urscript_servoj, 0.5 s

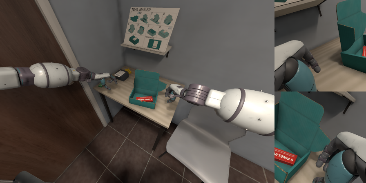R joints 101 49 -92 122 33 -58 77, 690 -55 941, 14 18 -97, 96 23 18, 26, tips 21 35 153, 30 81 155, 6 81 154. L joints 113 73 -114 88 -20 26 115, 744 431 893, 13 -40 -91, -83 45 -32, 37, tips 22 -19 153, 21 -97 155, 9 -55 93. Torso joints 463. Base. Head 18 44. Camera 203 25 1426, 69 22 -69, 30 -95 0
servoj([1.7702, 0.8603, -1.6062, 2.1247, 0.5815, -1.0148, 1.3407]) # right
rq_move(200) # right
set_thumb([0.021, 0.035, 0.153]) # right
set_index([0.030, 0.081, 0.155]) # right
set_middle([0.006, 0.081, 0.154]) # right
servoj([1.9684, 1.2686, -1.9913, 1.5341, -0.3482, 0.4550, 2.0033]) # left
rq_move(175) # left
set_thumb([0.022, -0.019, 0.153]) # left
set_index([0.021, -0.097, 0.155]) # left
set_middle([0.009, -0.055, 0.093]) # left
set_torso([0.463])
set_base([0.000, 0.000, 0.0000])
set_head([0.3061, 0.7638])

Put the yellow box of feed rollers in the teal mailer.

servoj([1.7710, 0.8600, -1.6056, 2.1259, 0.5815, -1.0161, 1.3411]) # right
rq_move(201) # right
set_middle([0.006, 0.082, 0.154]) # right
servoj([2.1296, 1.1920, -2.0794, 1.3954, -0.5734, 0.7041, 2.0603]) # left
set_thumb([0.022, -0.018, 0.153]) # left
set_index([0.022, -0.097, 0.155]) # left
set_middle([0.009, -0.054, 0.093]) # left
set_base([0.000, 0.000, -0.0001])
